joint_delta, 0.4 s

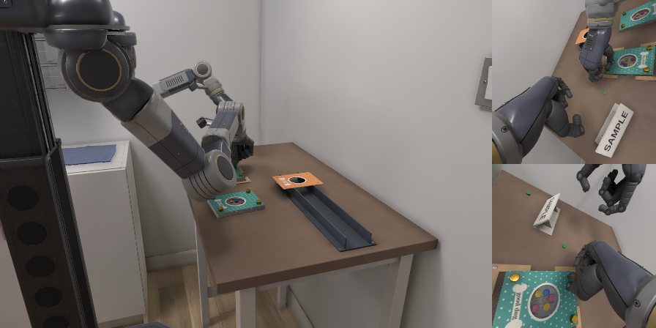R joints -15 42 -51 74 30 -64 2, 424 202 16, 0 0 -100, 46 89 1, 5, tips 17 33 107, 18 62 107, 6 44 74, -10 40 66, -21 39 60. L joints 85 55 -72 98 80 -82 -41, 432 339 102, 0 0 -100, -71 70 -1, 25, tips 17 -19 106, 16 -74 108, 6 -43 74, -10 -40 66, -22 -39 59. Torso joints 606. Base. Camera 165 -839 416, 25 90 -34, 96 -27 -1

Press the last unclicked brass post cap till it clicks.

R528502489551507460509506t500495504i500500500r500500500l500500500 L502500500503500499501501t499501500i500500499m500500500r500500500l501500500 B500500500
